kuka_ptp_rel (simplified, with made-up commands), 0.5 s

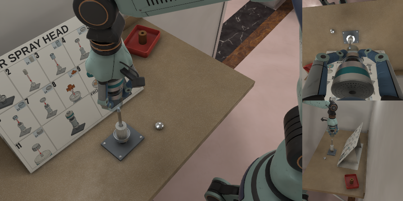R joints -17 2 99 -3 69 -25, 398 117 227, 0 0 -100, 73 68 1, 33, tips 0 -24 146, 22 12 146, -21 12 146. Torso joints 214. Base. Camera 105 475 790, 29 -54 -79, -88 -48 0

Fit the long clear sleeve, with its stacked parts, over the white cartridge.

PTP_REL {A1 1.42, A2 1.69, A3 6.43, A4 0.06, A5 -8.23, A6 -1.00}
GRIP(18.4)
